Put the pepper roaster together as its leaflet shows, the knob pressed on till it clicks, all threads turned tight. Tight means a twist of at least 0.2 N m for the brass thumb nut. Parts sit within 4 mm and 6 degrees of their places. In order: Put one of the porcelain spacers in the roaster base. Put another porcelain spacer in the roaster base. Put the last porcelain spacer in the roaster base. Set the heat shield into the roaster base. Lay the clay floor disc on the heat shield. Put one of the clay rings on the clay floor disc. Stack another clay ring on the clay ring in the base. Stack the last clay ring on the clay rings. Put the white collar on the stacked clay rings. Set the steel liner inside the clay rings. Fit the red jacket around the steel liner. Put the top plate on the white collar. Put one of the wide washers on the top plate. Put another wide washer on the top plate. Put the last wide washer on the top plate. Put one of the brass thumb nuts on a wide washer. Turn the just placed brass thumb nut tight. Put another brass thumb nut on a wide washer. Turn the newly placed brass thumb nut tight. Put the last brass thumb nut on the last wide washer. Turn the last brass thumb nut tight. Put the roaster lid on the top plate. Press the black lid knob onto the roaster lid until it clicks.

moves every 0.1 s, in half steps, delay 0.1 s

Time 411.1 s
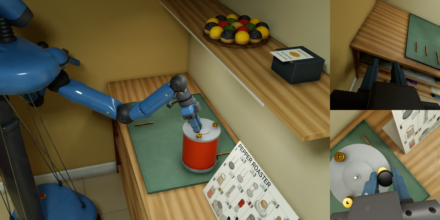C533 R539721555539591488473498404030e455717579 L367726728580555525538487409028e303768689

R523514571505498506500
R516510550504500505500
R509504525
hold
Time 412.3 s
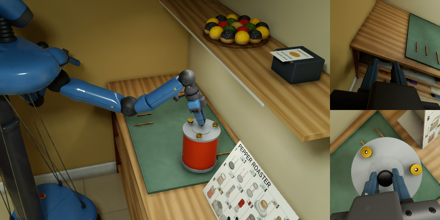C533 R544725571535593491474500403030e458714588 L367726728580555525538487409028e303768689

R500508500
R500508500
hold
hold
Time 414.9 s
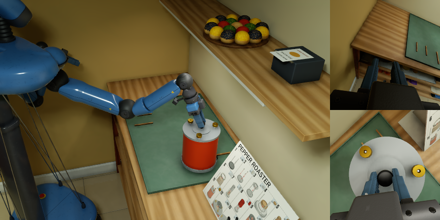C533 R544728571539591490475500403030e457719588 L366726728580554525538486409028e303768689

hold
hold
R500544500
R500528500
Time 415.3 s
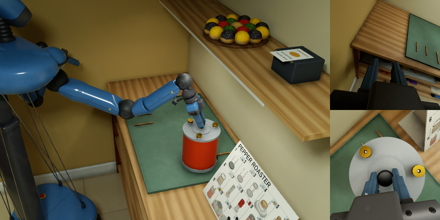C533 R544728571540591490475500403030e456719588 L365726728580554525538486409028e303768689

R499514498
R499504498501500508512
R499500498
hold
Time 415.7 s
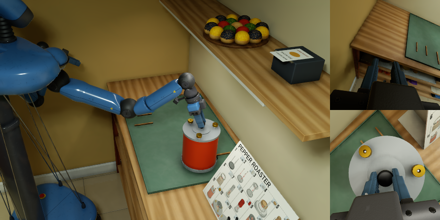C533 R544728571535593491475500403030e457717588 L367726728580555525538487409028e303768689

hold
hold
hold
R500496500
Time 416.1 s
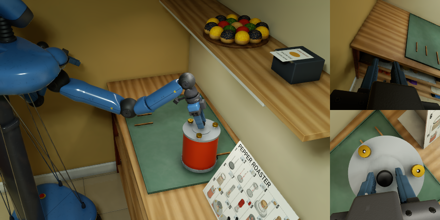C533 R544728571535593491475500403042e457716588 L367726728580555525538487409028e303768689

R500476500
R498450501501500497500
R494428501500500489500
R489414500495500478518
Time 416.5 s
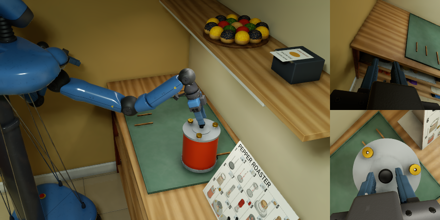C533 R544720571536593491475501403042e458713587 L367726728580555525538487409028e303768689

R483412501494500472500
R482416504492500468500
R479418503492500466500
R476420504493500466500
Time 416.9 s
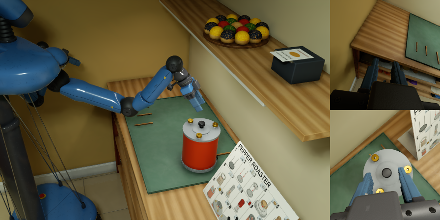C533 R541701571556582486475501403059e458714588 L367726728580555525538487409028e303768689

R477434502495500474500
R481452502496500482500
R489474500498500490500
hold
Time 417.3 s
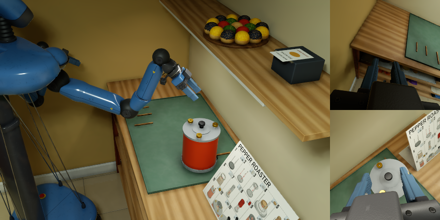C533 R536688572570569484475502403060e457717588 L367726728580555525538487409028e303768689

R502500499
hold
hold
hold
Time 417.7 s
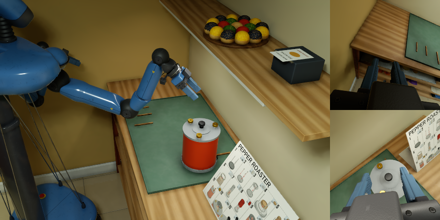C533 R536688572570569484475502403060e457717588 L367726728580555525538487409028e303768689

hold
hold
hold
hold
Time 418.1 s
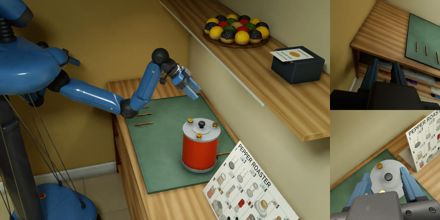C533 R536688572570569484475502403060e457717588 L367726728580555525538487409028e303768689

hold
hold
hold
hold
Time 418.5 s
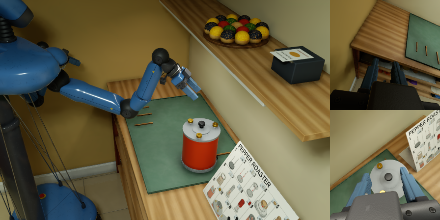C533 R536688572570569484475502403060e457717588 L367726728580555525538487409028e303768689

done
